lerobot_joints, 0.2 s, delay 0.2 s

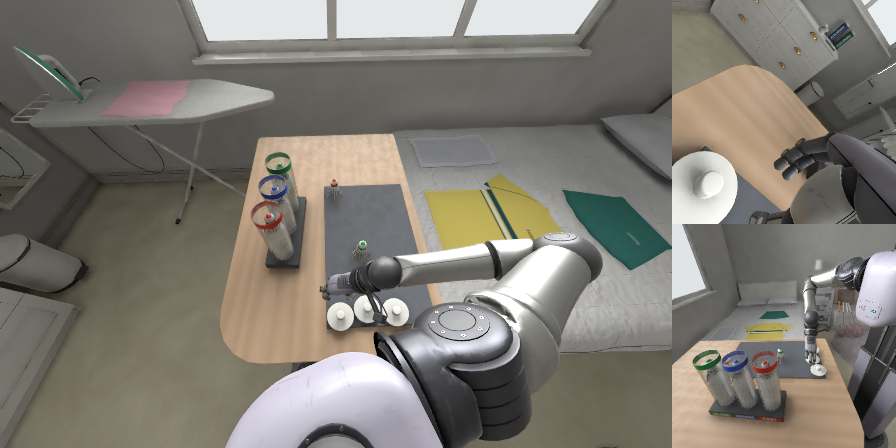R joints 40 79 94 141 40 34 -170, 269 -92 96, 0 0 -100, 44 90 0, 42, tips 13 12 104, 20 67 105, 5 67 105, -8 34 56. Torso joints 835. Base. Head -21 57. Camera 115 -27 734, 50 -19 -84, -36 -93 0
{"j1.pos": 39.9, "j2.pos": 79.2, "j3.pos": 93.7, "j4.pos": 141.4, "j5.pos": 40.3, "j6.pos": 33.8, "j7.pos": -170.0, "grip.pos": 52, "thumb_x.pos": 12.5, "thumb_y.pos": 12.0, "thumb_z.pos": 104.3, "index_x.pos": 19.8, "index_y.pos": 66.7, "index_z.pos": 105.0, "middle_x.pos": 5.0, "middle_y.pos": 66.8, "middle_z.pos": 104.8, "ring_x.pos": -8.4, "ring_y.pos": 33.8, "ring_z.pos": 55.6, "t1.pos": 834.9, "forward.pos": 0.0, "left.pos": 0.0, "turn_left.pos": 0.0, "pan.pos": -20.8, "tilt.pos": 57.4}

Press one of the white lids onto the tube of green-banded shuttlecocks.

{"j1.pos": 30.7, "j2.pos": 76.8, "j3.pos": 91.9, "j4.pos": 139.5, "j5.pos": 28.5, "j6.pos": 30.7, "j7.pos": -168.9, "grip.pos": 53, "thumb_x.pos": 12.6, "thumb_y.pos": 12.3, "thumb_z.pos": 104.3, "index_x.pos": 19.9, "index_y.pos": 66.5, "index_z.pos": 105.0, "middle_x.pos": 5.1, "middle_y.pos": 67.2, "middle_z.pos": 104.8, "ring_x.pos": -8.6, "ring_y.pos": 33.8, "ring_z.pos": 55.2, "t1.pos": 834.7, "forward.pos": -0.3, "left.pos": -0.2, "turn_left.pos": 0.0, "pan.pos": -20.8, "tilt.pos": 57.4}
